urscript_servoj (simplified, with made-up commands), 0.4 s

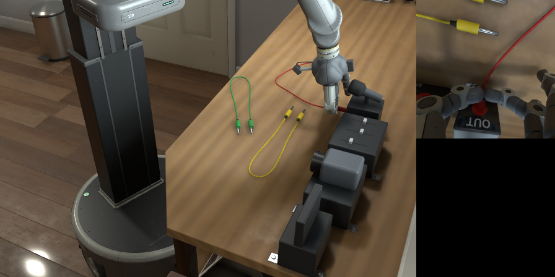R joints -30 59 7 92 -27 22 -76, 581 369 38, 18 11 -98, -54 84 0, 0, tips 0 -14 158, 30 96 175, 0 8 159, -30 96 175. Torso joints 878. Base. Camera 1281 -642 856, -63 48 -61, 63 77 -4
servoj([-0.5253, 1.0312, 0.1292, 1.5974, -0.4628, 0.3754, -1.3192])
rq_move(255)
set_thumb([0.000, -0.014, 0.158])
set_index([0.030, 0.096, 0.175])
set_middle([0.000, 0.008, 0.159])
set_ring([-0.030, 0.096, 0.175])
set_torso([0.878])
set_base([0.000, 0.000, 0.0000])

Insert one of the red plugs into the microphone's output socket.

servoj([-0.5271, 1.0312, 0.1278, 1.6029, -0.4620, 0.3723, -1.3158])
rq_move(247)
set_thumb([0.000, -0.018, 0.158])
set_index([0.030, 0.118, 0.162])
set_middle([0.000, 0.016, 0.160])
set_ring([-0.030, 0.118, 0.162])
set_base([0.000, 0.000, -0.0006])
